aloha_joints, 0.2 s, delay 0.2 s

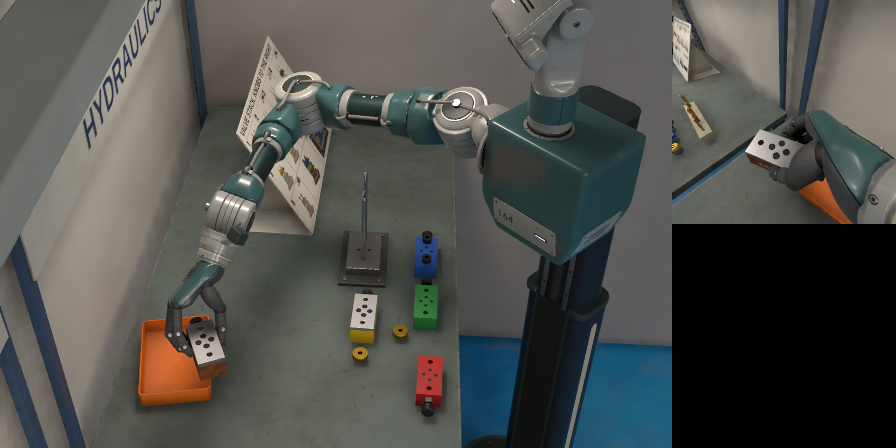R joints 61 71 -70 103 65 -37 67, 596 -245 186, 16 55 -82, 96 -28 0, 40, tips 15 19 125, 21 73 125, 4 73 126, -13 72 121, -28 71 109. Torso joints 796. Base. Camera 1114 731 1334, -49 -59 -64, -76 65 -1
[1.057, 1.233, -1.228, 1.805, 1.133, -0.638, 1.177, 0.41, 0.015, 0.019, 0.125, 0.021, 0.073, 0.125, 0.004, 0.073, 0.126, -0.013, 0.072, 0.121, -0.028, 0.071, 0.109, 0.796, 0.000, 0.000, 0.000]

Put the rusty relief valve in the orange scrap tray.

[0.962, 1.275, -1.271, 1.667, 1.032, -0.478, 1.277, 0.26, 0.019, 0.065, 0.106, 0.020, 0.049, 0.118, 0.005, 0.058, 0.121, -0.013, 0.067, 0.120, -0.028, 0.068, 0.109, 0.797, 0.000, 0.000, 0.000]
